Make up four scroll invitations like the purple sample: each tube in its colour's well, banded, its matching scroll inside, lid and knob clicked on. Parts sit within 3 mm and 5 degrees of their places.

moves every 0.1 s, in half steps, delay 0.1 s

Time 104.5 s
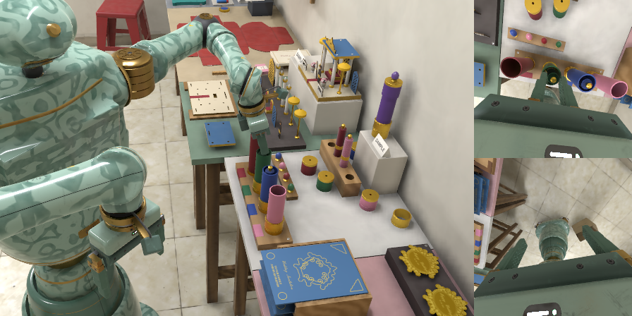C538 R463666384499600500437500422110e401607347 L527691511526596505517501402025e485634575

L498506499
hold
hold
L500500500498500499475
hold
hold
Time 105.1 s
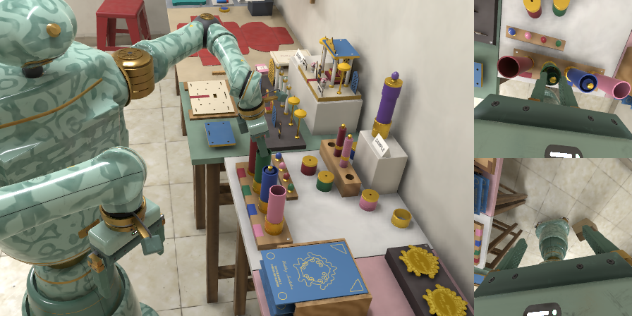C538 R463666384499600500437500422110e401607347 L527693510526596505517500402018e485634574

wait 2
L498496499
L499494502
L503496505497500503500
L506498508495500505500
L504500507495500503500
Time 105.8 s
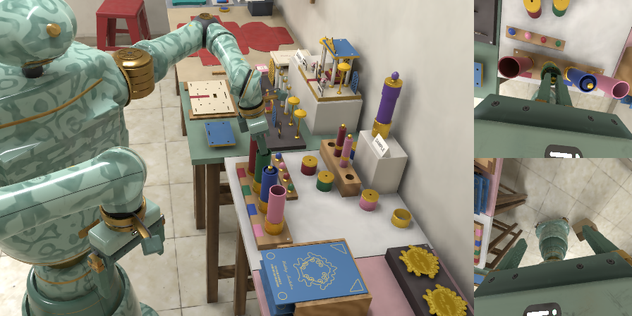C538 R463666384499600500437500422110e401607347 L527692511525597504517499402011e485634575

L499502504
L498504499
L498502499500500500514
hold
hold
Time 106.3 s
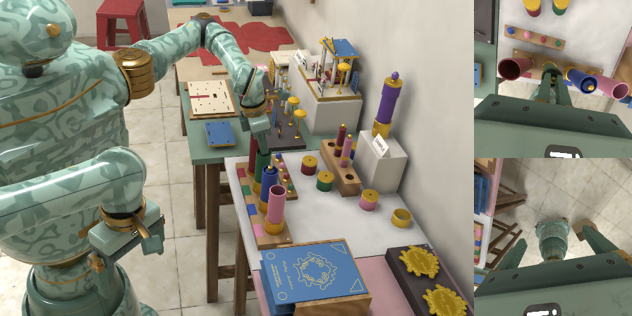C538 R463666384499600500437500422110e401607347 L528693512524597502517497402018e483635576

L500500500
L500498500
L500490500
L499480502500500500511
L498476499
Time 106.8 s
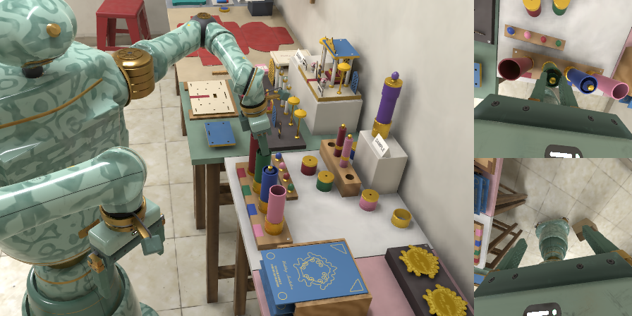C538 R463666384499600500437500422110e401607347 L528692512524597502517497402025e483634576

L498480499
L500488500e499504502
Le499510502
L500498500
hold
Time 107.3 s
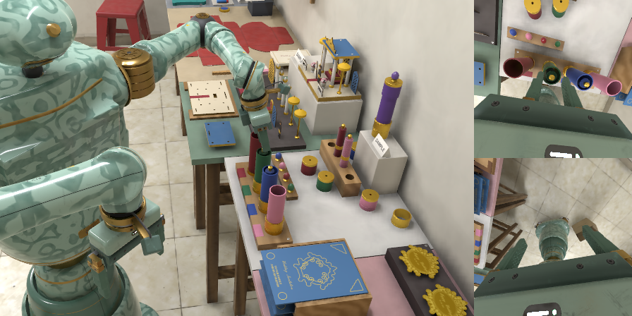C538 R463666384499600500437500422110e401606347 L528688512524597502517497402036e483635576

hold
hold
L505480503
L515460506500500500496
L534458511
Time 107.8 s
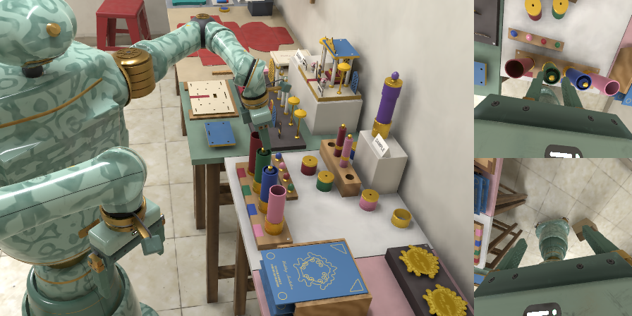C538 R463666384499600500437500422110e401606347 L529685512524597502517497402035e483635576

L555470519500500500497
L576486526502500499500
L591498530502500499497
L601504533
L603504534501500496500
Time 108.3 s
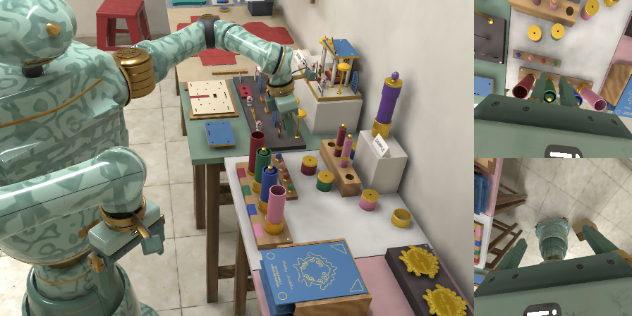C538 R463666384500600500437500422110e401606347 L547681518523597502517498402025e488634573

L600504535
L600506535503500495500
L602506536
L601506533
L593504531501500496500
